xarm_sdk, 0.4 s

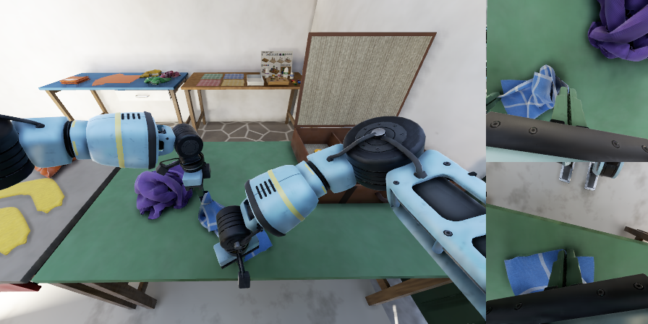R 344 11 825, 1 -5 -100, -45 89 -5, 2. L 519 145 934, -1 0 -100, 99 10 -1, 2. Base. Head 0 41. Camera 169 0 1378, 75 0 -66, 0 -100 0
right.set_servo_cartesian([344.2, 10.8, 825.2, -177.3, -1.0, -153.2])
right.set_gripper_position(16)
left.set_servo_cartesian([519.3, 145.2, 933.5, -179.6, 0.2, 95.8])
left.set_gripper_position(18)
base.move(0.0, 0.0, 0.0)
head.move(-0.1, 41.4)

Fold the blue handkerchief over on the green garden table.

right.set_servo_cartesian([350.9, -1.3, 880.1, -177.8, -0.7, -152.7])
right.set_gripper_position(14)
left.set_servo_cartesian([516.5, 145.3, 942.4, -179.6, 0.2, 91.0])
left.set_gripper_position(38)
head.move(-0.1, 41.5)
